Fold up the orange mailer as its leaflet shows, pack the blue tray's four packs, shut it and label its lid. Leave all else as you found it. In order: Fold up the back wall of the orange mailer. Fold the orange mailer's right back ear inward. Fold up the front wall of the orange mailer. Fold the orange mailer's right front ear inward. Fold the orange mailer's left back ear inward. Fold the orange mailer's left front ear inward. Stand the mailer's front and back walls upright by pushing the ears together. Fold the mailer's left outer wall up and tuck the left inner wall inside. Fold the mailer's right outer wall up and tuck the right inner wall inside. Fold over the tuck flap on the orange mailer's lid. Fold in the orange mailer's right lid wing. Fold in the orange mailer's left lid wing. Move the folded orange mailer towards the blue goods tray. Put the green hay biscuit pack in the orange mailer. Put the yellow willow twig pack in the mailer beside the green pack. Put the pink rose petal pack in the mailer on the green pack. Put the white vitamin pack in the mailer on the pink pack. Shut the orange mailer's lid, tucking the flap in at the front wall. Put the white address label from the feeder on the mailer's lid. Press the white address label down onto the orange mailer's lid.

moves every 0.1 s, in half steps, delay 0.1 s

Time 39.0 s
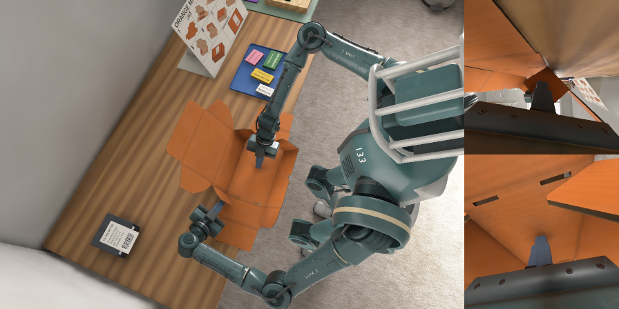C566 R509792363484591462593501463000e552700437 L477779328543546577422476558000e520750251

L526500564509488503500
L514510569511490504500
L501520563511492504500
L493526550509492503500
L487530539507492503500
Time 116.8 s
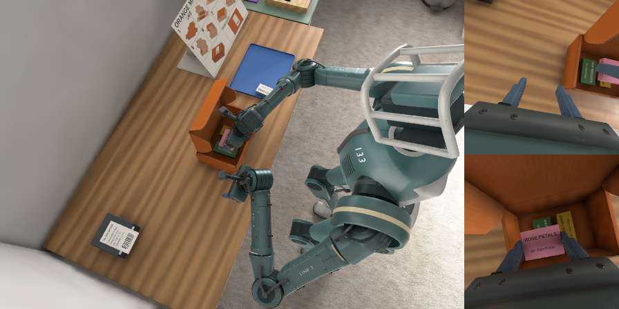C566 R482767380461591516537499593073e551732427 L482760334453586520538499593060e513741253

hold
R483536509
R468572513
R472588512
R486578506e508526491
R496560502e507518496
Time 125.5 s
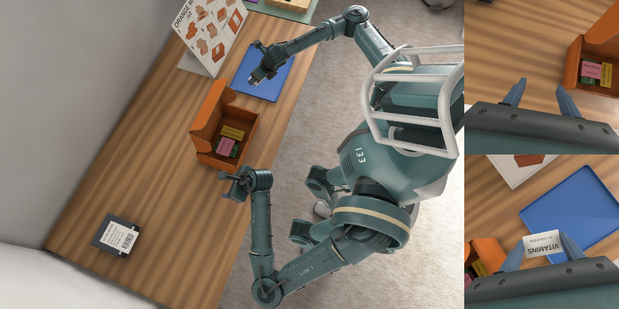C566 R509767451469591529566499575069e595714467 L482760334453586520538499593060e513741253

R489488454500456500500
R493486418500474500500
R501488392500488500500e454494487
R505492382
R495496378
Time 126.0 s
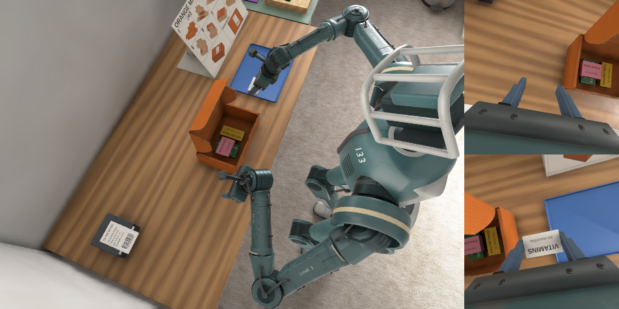C566 R507764435461591516537499593069e592713466 L482760334453586520537499593060e513741253

R476500380
R457504386
R440506392e398510430
R429510398e404502424
R424512403
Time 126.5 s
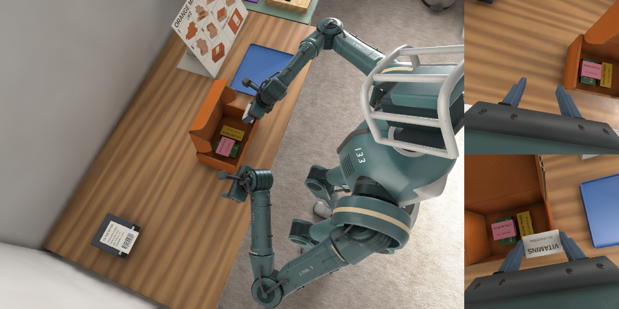C566 R497764402462591517537499593069e563715449 L482760334453586520537499593060e513741253

R422512403
R427508408
R455506443
R484502479
hold
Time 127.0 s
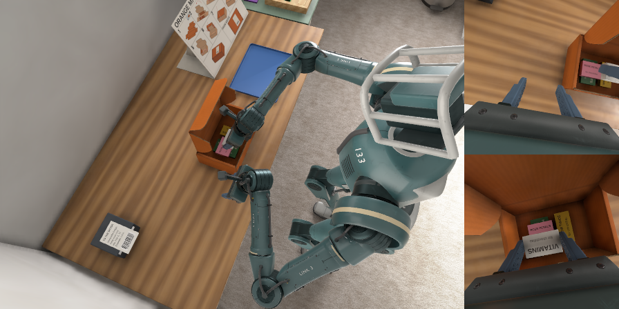C566 R481767381461591517537499593069e549717431 L481760334453586520537499593060e513741253

hold
hold
hold
R483532506
R469562512
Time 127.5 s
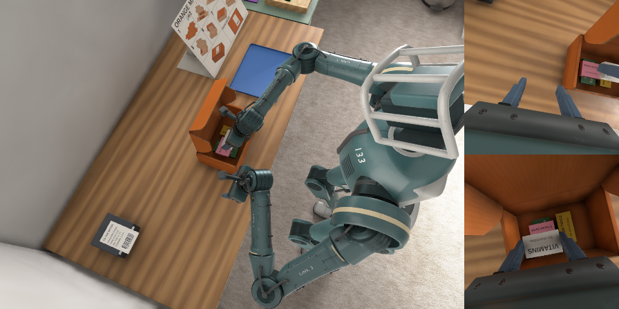C566 R480769381461591516537499593069e549718431 L482760334453586520538499593060e513741253

R472574509e498530484
R483566506e500524489
R494548503
R499532501500500500511
R500512500
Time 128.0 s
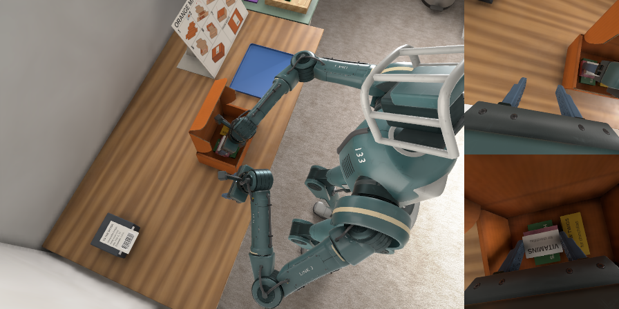C566 R476784383461591517537499593070e549724428 L482760334453586520538499593060e513741253

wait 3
R500500500
hold
hold
R507450498
R517406502500500500495
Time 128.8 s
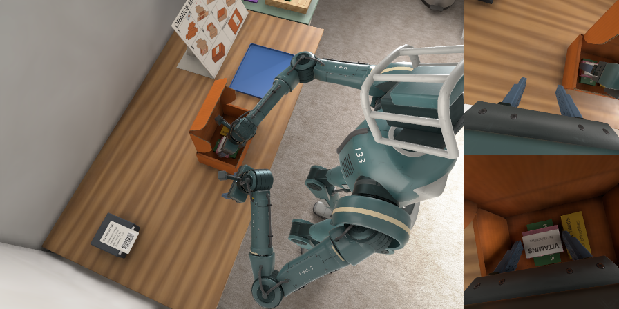C566 R477784383461591517537499593080e549725428 L482760334453586520538499593060e513741253

R539404529
R562438560500500500493e544466575
R575462583e566476591
R575472592500500500506e577484588 L501500501500500500504
R566468596497494503500e592484589 L506500506
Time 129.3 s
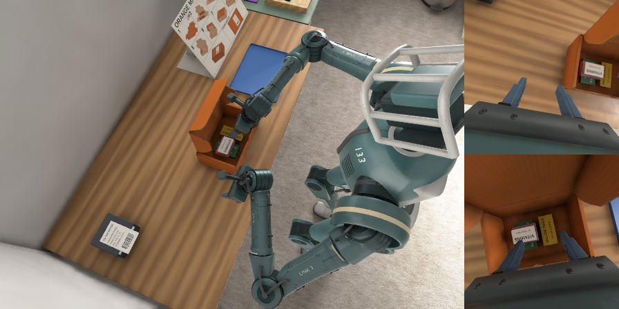C566 R490765396460590516537499593072e557716443 L482760334453586520538499593060e513741253

R553460598493486507511e605480584 L514498517502500504507
R539452595483474514500 L533494543504500510500
R530448587476464522510 L554492568506500517504
R517450577472458526500 L561492581507500518500
R504452565469458526504 L563494582507498518504
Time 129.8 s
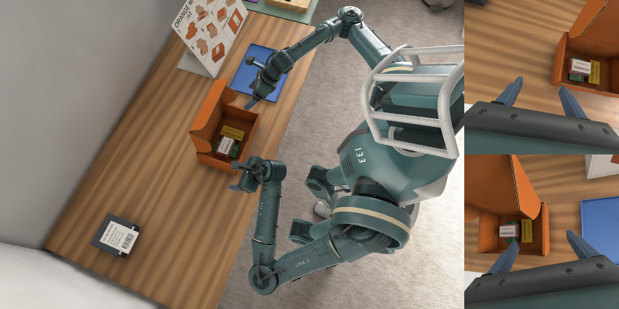C566 R501754420448585494515516598096e588713465 L490759345446581523538499593073e511745261

R483454553462462522500 L561500581507498518500e494522599
R464456540458464515500 L560506582507500518505e501518598
R447464524452468507500 L554514582506500517500e509518592
R437468508449470498500 L548526580506500514503e516520585
R435474499449474493500 L531548566504500510500
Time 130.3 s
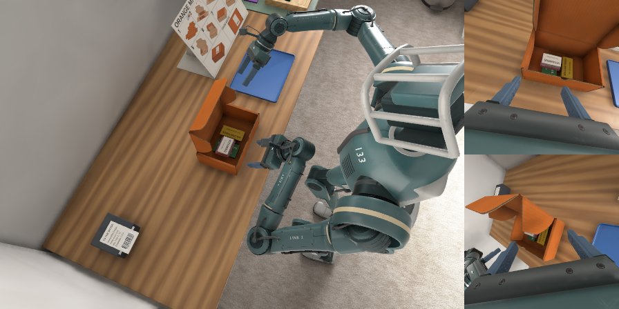C566 R491742431449564442480556580100e594716467 L507762369433569527537499593085e512752291

R436476494450478491497 L511566549503502506500
R446480495459482491500 L496564530
R459484499469486492500 L488554513501500501500
R468486502477490495500 L486546503
R468488502477492495500 L484544502e502504483
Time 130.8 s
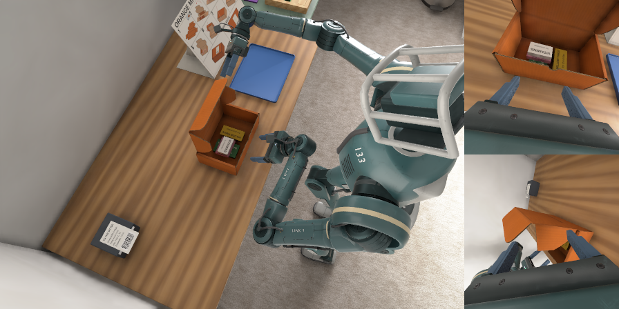C566 R480737430464544418474580554097e574719457 L506775376430566528536499593085e515756294

R473490502480492495500 L487536502
R486496500489496497500 L492518500
L499506499
hold
hold
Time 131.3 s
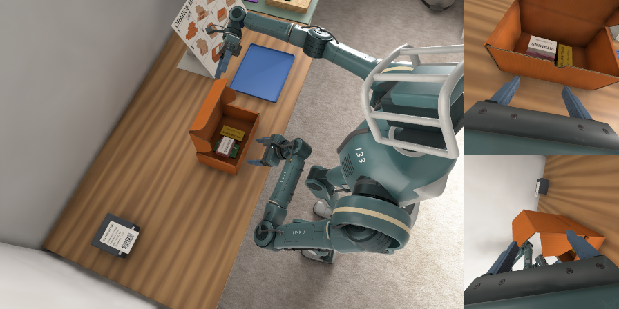C566 R475735430469535412473586543097e561716446 L504781376430566528537499593085e516757291

hold
R492500479 L493500504
R484500456 L486498506
R478500445 L482498507
R479498447500500500497 L482498507
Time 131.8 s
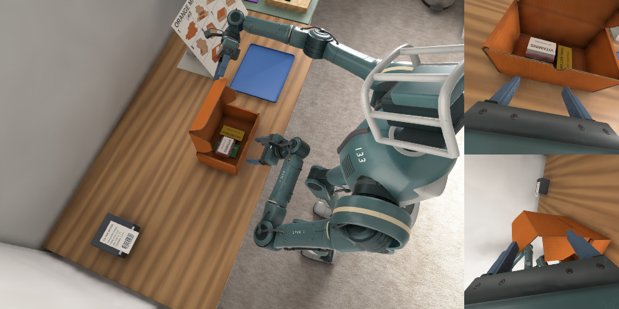C566 R473736424469535412474586544097e561718447 L503781377430566528537499593085e516757291

R479500447 L482500507
R485502449502500504494 L483500506
R508508460508496521500e530522523 L489500503
R533514474516492541492e556532546
R545520482521488550500e565534545
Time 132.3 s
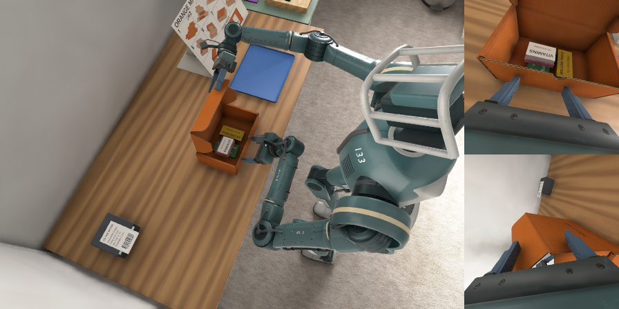C566 R472736411467535412464581546085e562721447 L499781378431566528537499593085e515756292

R541522484522488552491
R534524488522488552500
R528526491524488550491
R524528492525486552500
R524530492527484550491
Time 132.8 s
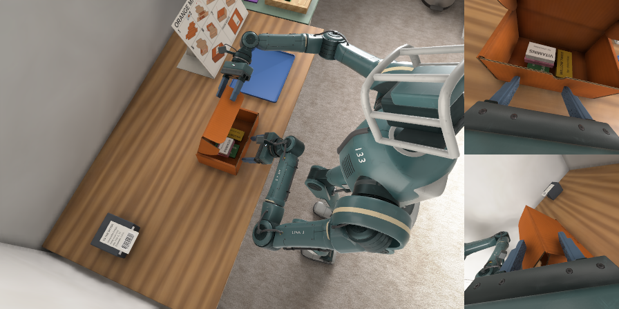C566 R481741407459535415428545553064e577730455 L499781378430566528537499593085e515756292

R525532494528484549500e533520509
R527534492529486547496e534518511
R528538491529486547500e537522508
R531542491529486547497e541524506
R530544492532484547500
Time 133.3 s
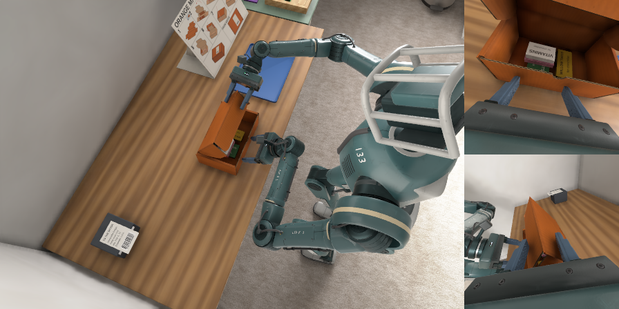C566 R488749404455535418412496547052e586736458 L499781378430566528537499593085e515756292

R530548492535484545495
R531552494535486536500
R537556494532486525500
R535550495520492508500
R532538495506502494511
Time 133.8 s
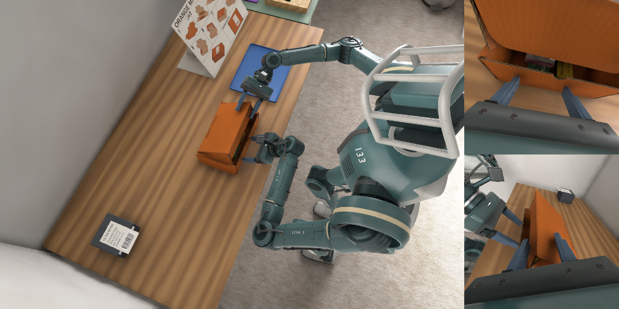C566 R497761402453542422415456528049e596741459 L499781378430566528537499593085e515756292

R530532492494510480500
R524532492487514473513
R515536495485514472500
R511538497487512476500e507502501
R506534497491508486500
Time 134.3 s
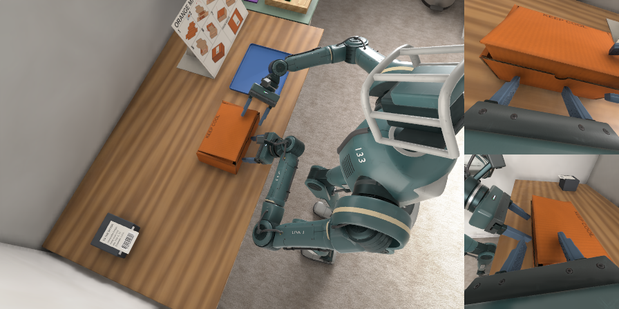C566 R503769400453544424412474539064e602742460 L499781378431566528537499593085e515756292

R501526501496504493500
R500518500
hold
hold
R501492501 L527484484503502500497
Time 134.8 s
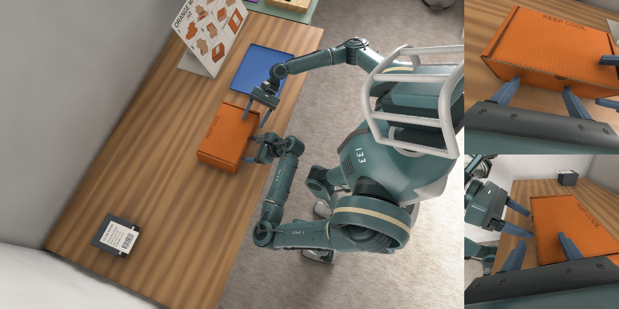C566 R504773400452544424412478542064e603743459 L499781378430566528537499593085e515756292

R506480503500500497500 L547468465507500498492e501502479
R504468504 L523464436520494500500e499498435
R503468506501502499493 L477466414534486499496e500492387
R499472504 L447472402541482498500e508484358
R494476506503502497491 L437474404542480496494e520472355
